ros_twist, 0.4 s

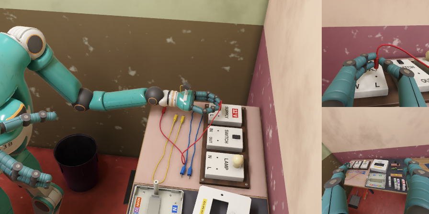R 499 -187 452, 78 53 -34, 50 -85 -17, 126, tips 0 -75 146, 12 74 147, -12 74 147. L 672 461 90, 97 22 -1, 22 -97 -7, 5, tips 0 15 145, 12 -6 146, -12 -9 147. Base. Camera 905 -522 998, -31 66 -68, 91 42 0

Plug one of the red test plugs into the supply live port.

right_twist: {linear: {x: 0.000, y: 0.000, z: 0.000}, angular: {x: 0.00, y: 0.00, z: 0.00}}
right_gripper: {position: 0.126}
right_thumb: {thumb_x: 0.000, thumb_y: 0.000, thumb_z: 0.000}
right_index: {index_x: 0.000, index_y: 0.000, index_z: 0.000}
right_middle: {middle_x: 0.000, middle_y: 0.000, middle_z: 0.000}
left_twist: {linear: {x: -0.002, y: 0.002, z: -0.021}, angular: {x: -0.10, y: -0.02, z: 0.01}}
left_gripper: {position: 0.000}
left_thumb: {thumb_x: 0.000, thumb_y: 0.000, thumb_z: 0.000}
left_index: {index_x: 0.000, index_y: 0.000, index_z: 0.000}
left_middle: {middle_x: 0.000, middle_y: 0.000, middle_z: 0.000}
cmd_vel: {linear: {x: 0.000, y: 0.000}, angular: {z: 0.000}}
